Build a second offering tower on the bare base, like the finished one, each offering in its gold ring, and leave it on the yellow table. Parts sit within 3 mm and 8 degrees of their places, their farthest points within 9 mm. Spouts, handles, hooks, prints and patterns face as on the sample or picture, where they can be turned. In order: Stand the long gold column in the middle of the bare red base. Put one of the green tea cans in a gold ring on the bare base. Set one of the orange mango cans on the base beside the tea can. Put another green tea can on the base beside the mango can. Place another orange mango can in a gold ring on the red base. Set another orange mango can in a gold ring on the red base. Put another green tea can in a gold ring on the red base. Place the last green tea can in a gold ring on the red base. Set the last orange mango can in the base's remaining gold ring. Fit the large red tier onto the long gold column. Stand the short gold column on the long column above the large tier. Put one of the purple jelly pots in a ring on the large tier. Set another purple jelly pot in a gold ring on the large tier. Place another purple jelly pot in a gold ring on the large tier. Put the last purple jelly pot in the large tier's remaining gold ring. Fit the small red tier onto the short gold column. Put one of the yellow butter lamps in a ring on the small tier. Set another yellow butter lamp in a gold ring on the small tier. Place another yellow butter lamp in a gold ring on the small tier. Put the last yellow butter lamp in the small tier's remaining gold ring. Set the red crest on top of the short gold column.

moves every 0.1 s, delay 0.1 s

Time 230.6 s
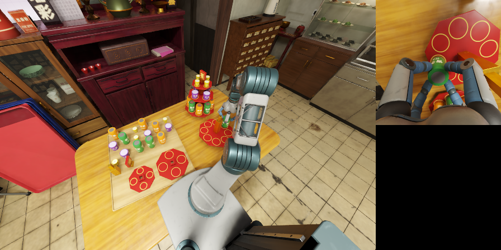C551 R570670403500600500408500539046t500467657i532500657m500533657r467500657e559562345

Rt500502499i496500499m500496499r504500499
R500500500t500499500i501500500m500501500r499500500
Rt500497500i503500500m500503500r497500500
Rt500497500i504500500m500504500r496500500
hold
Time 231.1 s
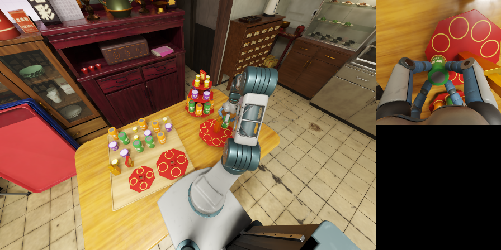C551 R570671403500600500408500539050t500465657i534500658m500535657r465500657e559563346

Ri503500500
Rt500499500
Rt500499500m500501500
hold
Rt500499500
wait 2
R500496500
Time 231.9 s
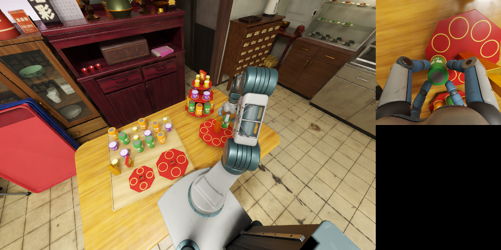C551 R570671403500600500408500539057t500462657i538500658m500538657r462500657e559563346

R500490500
R500479500e501495489
R500469500t500496500i504500500m500504500r496500500
R500456500500502500500
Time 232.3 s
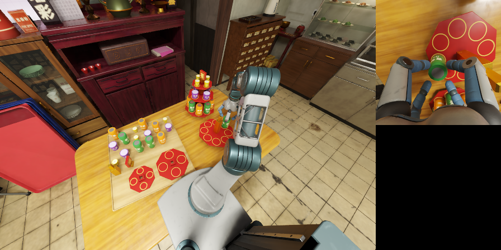C551 R570665403500600500408500539058t500462657i538500658m500538657r462500657e559561343

R498449500500503500500i504500500
R493450500500504500500m500502500r498500500
R486457499499505501500
R471468499499507501500
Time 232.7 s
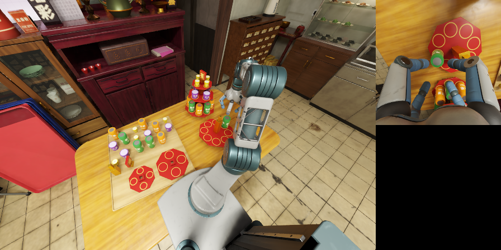C551 R568645403500600501410500543065t500458657i542500658m500542658r458500657e557556336

R456479498499508500500
R446489497500509500500
R443497497500509500500
R443503497499509500500
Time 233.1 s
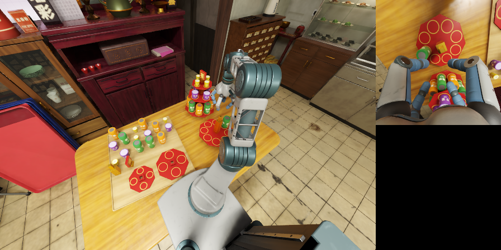C551 R550637402500600501416500554066t500458657i543500658m500542658r458500657e549553332

R443507497499509500500
R443510497500509501500
R443511496500509501500
R443512497500509501500e480502508
